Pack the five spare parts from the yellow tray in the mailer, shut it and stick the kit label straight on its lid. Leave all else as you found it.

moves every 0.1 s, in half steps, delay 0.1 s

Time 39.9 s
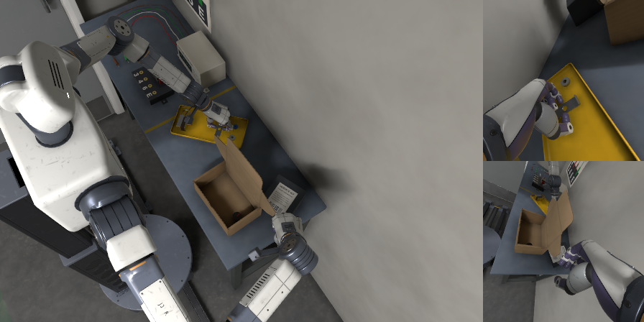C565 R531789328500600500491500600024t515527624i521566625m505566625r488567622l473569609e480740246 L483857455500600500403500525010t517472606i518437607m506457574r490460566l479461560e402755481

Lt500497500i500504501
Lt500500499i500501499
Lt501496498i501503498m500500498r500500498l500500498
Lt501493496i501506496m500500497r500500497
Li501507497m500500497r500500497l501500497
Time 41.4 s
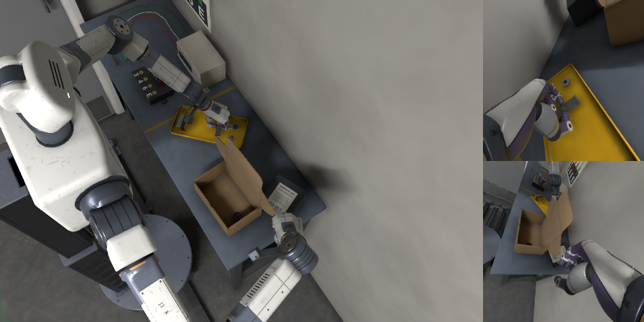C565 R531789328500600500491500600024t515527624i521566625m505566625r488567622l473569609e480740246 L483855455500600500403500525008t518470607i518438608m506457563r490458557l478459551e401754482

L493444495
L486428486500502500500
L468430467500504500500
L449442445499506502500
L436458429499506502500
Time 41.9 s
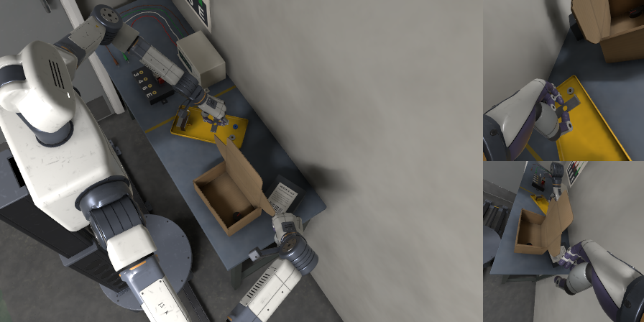C565 R531789328500600500491500600024t515527624i521566625m505566625r488567622l473569609e480740246 L475838447500600500404500528009t518470607i518438608m506456563r490458556l478459551e391748487

L435470422498508499500
L442478414498508499500e468516498
L454480408499508502500e488520493
L467480400499506502500e506530485
L482480396500506500500e521536480
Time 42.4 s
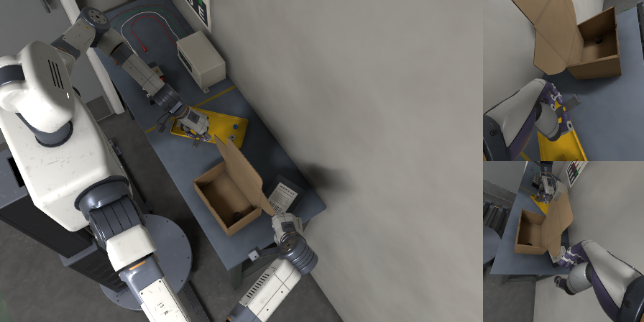C565 R531789328500600500491500600024t515527624i521566625m505566625r488567622l473569609e480740246 L464832426500600500406500533009t518470607i518438608m506456563r490458556l478459551e384753486

L496480394500506500500
L506480396500508500500
L519482400500508500500
L532482401499508502500
L552482409500508500500e591524451
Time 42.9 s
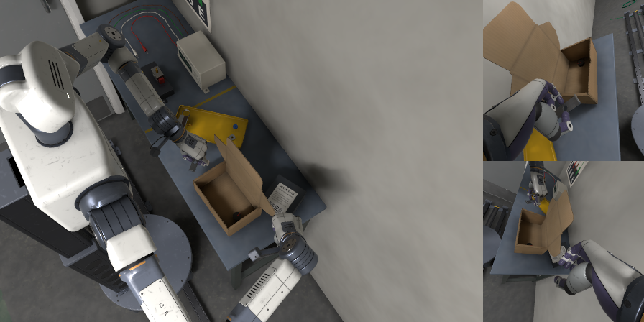C565 R531789328500600500491500600024t515527624i521566625m505566625r488567622l473569609e480740246 L468827397500600500408500539009t518470607i518438608m506456563r490458556l478459551e398764477

L566486419500508500500e594514450
L564500433500508500500t499494497i502508496m500499499r500499499l500499500e579510450
L554514447500506500500e560512453
L534524469500504500500
L512526487
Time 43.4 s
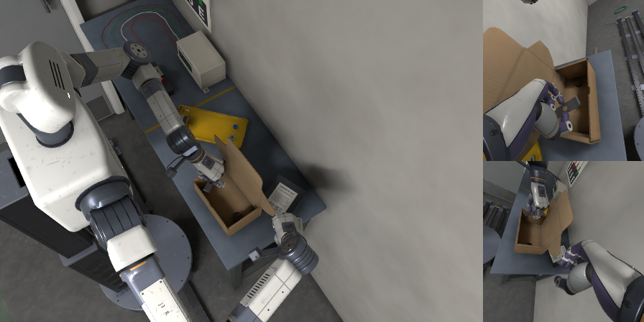C565 R531789328500600500491500600024t515527624i521566625m505566625r488567622l473569609e480740246 L481829384499600500410499544009t517470607i519438608m506455562r490457556l478458551e416767465

L501516498
hold
L499500502
hold
hold
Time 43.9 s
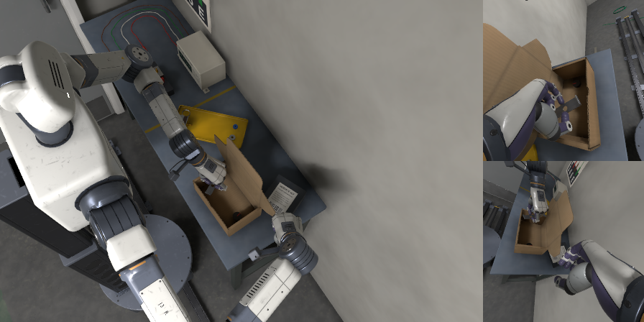C565 R531789328500600500491500600024t515527624i521566625m505566625r488567622l473569609e480740246 L481831384500600500410500544009t517470607i519438608m506455562r490457556l478458551e416768465

L500512500
L500526500
L500550500
L502570501
L500582500
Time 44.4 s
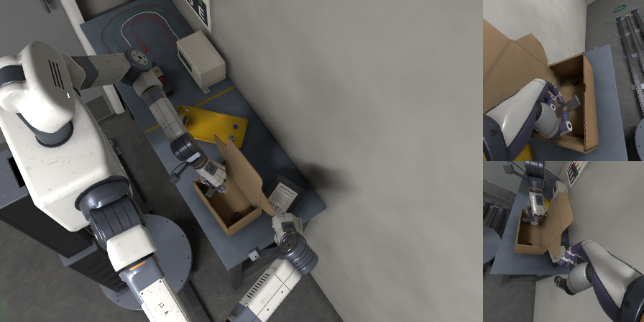C565 R531789328500600500491500600024t515527624i521566625m505566625r488567622l473569609e480740246 L481840384499600500410499544009t517470607i519438608m506455562r490457556l478458551e414772462

L500580500
L500566500e491522479
L500548500e496514483
L500532500e498510488
L500524500e497510492
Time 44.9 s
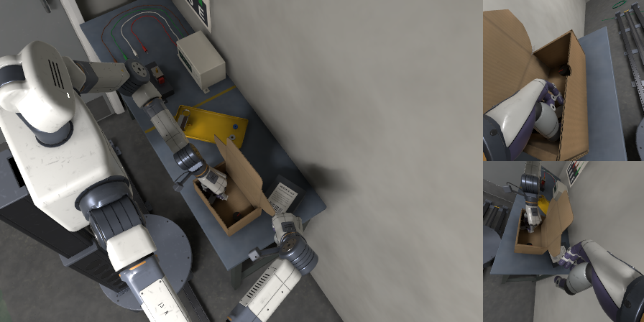C565 R531789328500600500491500600024t515527624i521566625m505566625r488567622l473569609e480740246 L481856384499600500410499544009t517470607i519438608m506455562r490457556l478458551e412778457

L500512500e497506497
Le498502499
hold
hold
Lt500497498i500504498
Lt500500499i500501500
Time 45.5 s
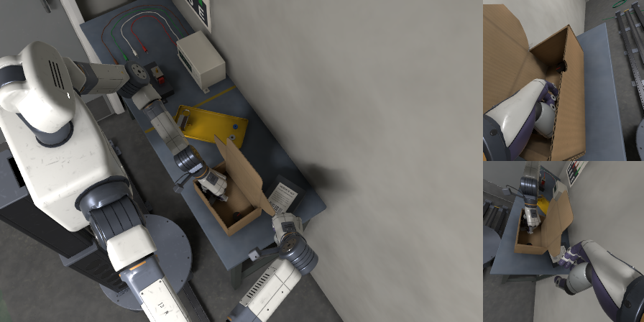C565 R531789328500600500491500600024t515527624i521566625m505566625r488567622l473569609e480740246 L481857384500600500410500544009t517470607i519438608m506455562r490457556l478458551e412779456

Lt500502500i500498500
Lt500505500i500496500
Lt499509501i499491500m500501503r500501502l500501501
Lt500506501m500501506r500503503l501502505
Lt500503500i499495500r500502506l500501503
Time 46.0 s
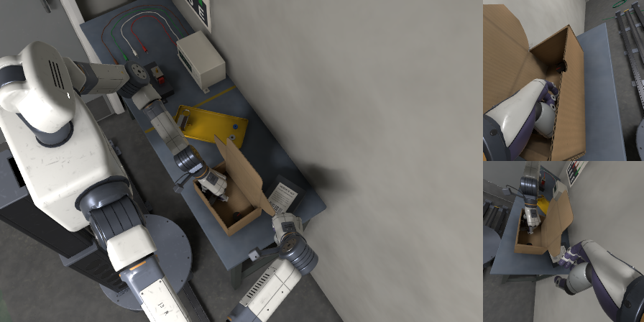C565 R531789328500600500491500600024t515527624i521566625m505566625r488567622l473569609e480740246 L481857384500600500410500544019t517477607i518431608m506455564r490458557l478459552e412779456

Lt500500499m500500506r500501504l501502504
Lm500500505l501502503
Lm500501505r500500502l501501503
L500494500r500500502
L500484500i499500500r500500502l500500502
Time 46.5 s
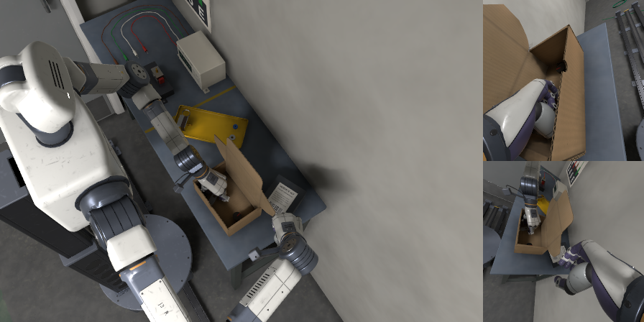C565 R531789328500600500491500600024t515527624i521566625m505566625r488567622l473569609e480740246 L481857384500600500410500544021t517478607i517428608m506456573r490460563l479461558e412778456

L500462500r500500502
L500438500r500500502
L500414500r500500502e511466531
L500398500e517458533
L493396508500502500500e513454538
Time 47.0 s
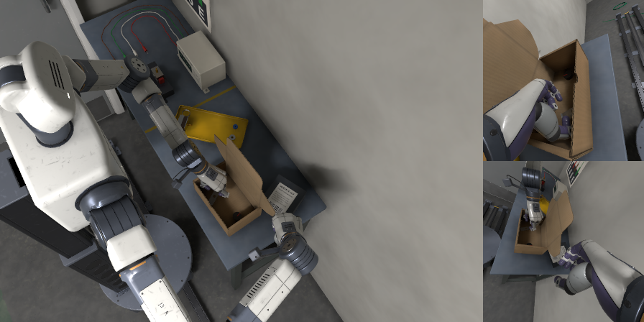C565 R531789328500600500491500600024t515527624i521566625m505566625r488567622l473569609e480740246 L481842384500600500410500544021t517478607i517428608m506457574r490460566l478461559e414772462

L482404523e498452547
L463436543500506500500e473454556
L443478565500508500500
L432514582499510502500
L432524591499512502500
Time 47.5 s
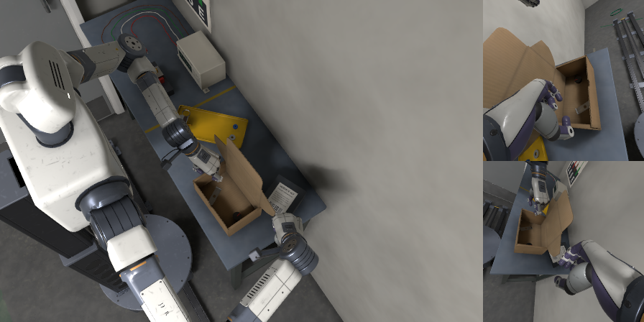C565 R531789328500600500491500600024t515527624i521566625m505566625r488567622l473569609e480740246 L472826394501600500412500548021t517478607i517428608m506457574r490460566l478461559e404762476

L443524598500514500500
L456524603500514500500e438436550
L477522605499516502500
L499520608499518502500
L516516593499516502500
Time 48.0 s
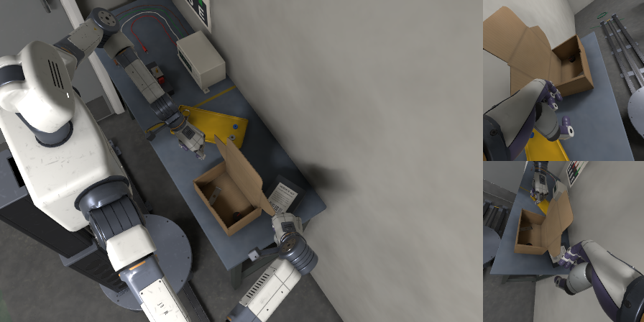C565 R531789328500600500491500600024t515527624i521566625m505566625r488567622l473569609e480740246 L460832420500600500420500559021t517478607i517428608m506457574r490460566l478461559e391745489

L527510561500512500500
L531506536500508500500
L529504525500506500500
L528504527502506501500
L530504527502508501500e555462488
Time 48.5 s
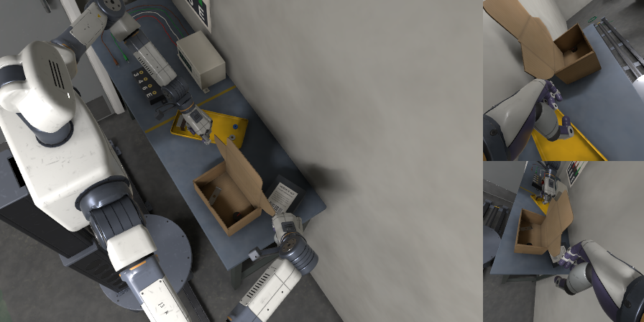C565 R531789328500600500491500600024t515527624i521566625m505566625r488567622l473569609e480740246 L467834433500600499425501566021t517478607i517428608m506457574r490460566l478461559e403732489

L552506532502508501500e526506489
L577506534500510500500e508552486
L593510532498514499500e516572476
L603514527498516499500
L591532520500512500500
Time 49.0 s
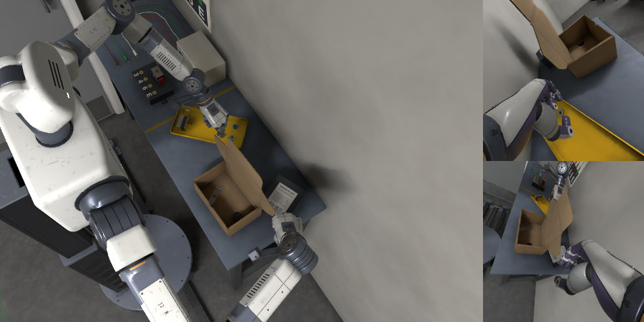C565 R531789328500600500491500600024t515527624i521566625m505566625r488567622l473569609e480740246 L485836442500600500432500573021t517478607i517428608m506457574r490460566l478461559e410742483

L566558514500508500500
L536568508
L513556505501502498500
L503532503
hold
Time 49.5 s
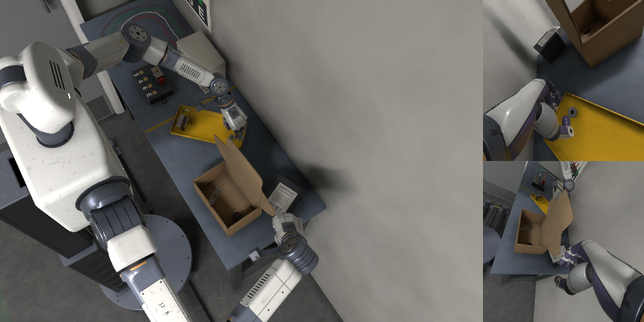C565 R531789328500600500491500600024t515527624i521566625m505566625r488567622l473569609e480740246 L497849445500600499436500577021t517478607i517428608m506457574r490460566l478461559e417757473

hold
hold
hold
L500510500
L500520500
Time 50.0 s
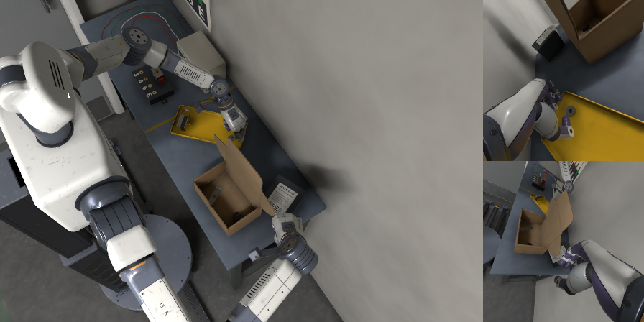C565 R531789328500600500491500600024t515527624i521566625m505566625r488567622l473569609e480740246 L497850445500600500436500577021t517478607i517428608m506457574r490460566l478461559e417757472

L500526500e508512486
L500526500
L500526500
L498522499
L500512500
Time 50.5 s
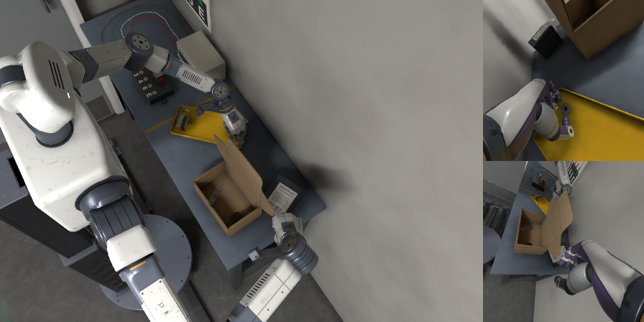C565 R531789328500600500491500600024t515527624i521566625m505566625r488567622l473569609e480740246 L497857445500600500436500577021t517478607i517428608m506457574r490460566l478461559e418761469

hold
R500500500
hold
hold
Lt501495500i501505500
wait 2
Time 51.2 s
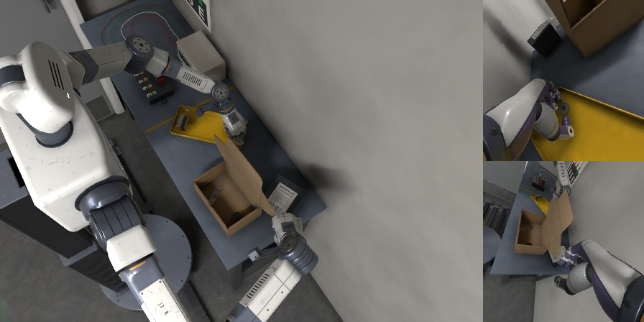C565 R531789328500600500491500600024t515527624i521566625m505566625r488567622l473569609e480740246 L497857445500600499436501577017t517476606i517431607m506457574r490460566l478461559e418762468

Lt500498500i500504500
Lt500498500i500504500
Lt500498500i500504500
Lt500501500i500500501
Lt500499499i500502499m500500499r500500499
Lt501496498i501504498m500500497r500500497l501499498
